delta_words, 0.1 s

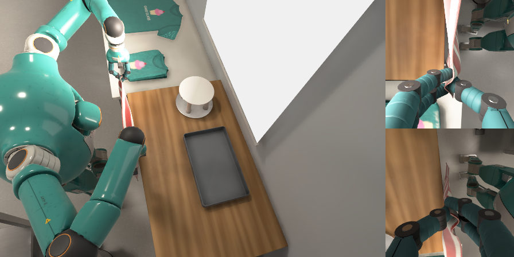R -128 847 329, -11 98 15, -96 -7 -26, 0, tips 0 -1 144, 12 1 147, -12 4 146. L -225 853 707, -1 98 -17, -97 -5 -24, 0, tips 0 4 146, 12 -2 147, -12 -7 147. Base. Camera 1059, 10 87 48, 99 -11 0

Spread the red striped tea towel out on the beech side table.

R right 5 down 41 away 2 tipleft 1t500526482i500477486m500479487 L right 6 down 41 away 1 tipleft 1 open 1t500470479i500524485m500525486 B500500500
